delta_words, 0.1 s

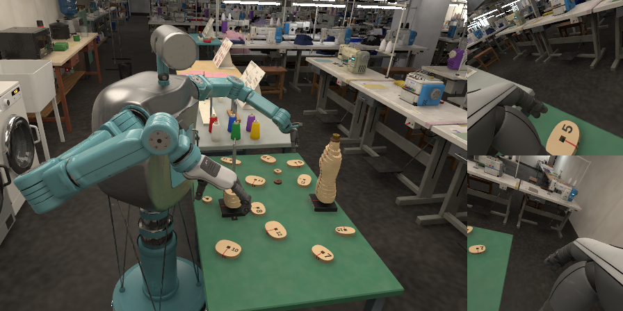R -7 443 632, 9 95 30, 96 0 -29, 96, tips 15 -11 123, 21 103 125, 4 104 125. L 352 733 1554, 29 95 -10, -31 -1 -95, 86, tips 15 4 125, 21 -96 127, 4 -98 125. Base. Camera 866, 2 46 89, 100 -4 0

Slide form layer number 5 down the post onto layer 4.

R right 0t500499500i500501500m500500500 L right 4 down 21 away 17 ccw 10 open 1t500500500i500496498m500500500 B500500500
